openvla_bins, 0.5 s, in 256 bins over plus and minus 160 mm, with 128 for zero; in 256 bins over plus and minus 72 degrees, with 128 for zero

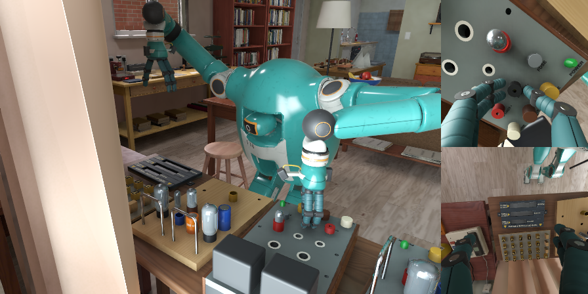R -220 -219 1114, -1 93 36, 75 24 -61, 126, tips 0 -75 146, 12 74 147, -12 74 147. L 214 173 778, -2 94 34, 6 -34 94, 28, tips 0 23 145, 12 -22 147, -12 -22 146. Base. Camera 520, 1 -93 -36

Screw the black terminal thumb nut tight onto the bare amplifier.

128 128 128 128 128 128 255 128 128 128 128 128 128 128 128 128 127 128 128 129 36 93 58 128 128 128 128 128 128 128 128 128 128 128 128
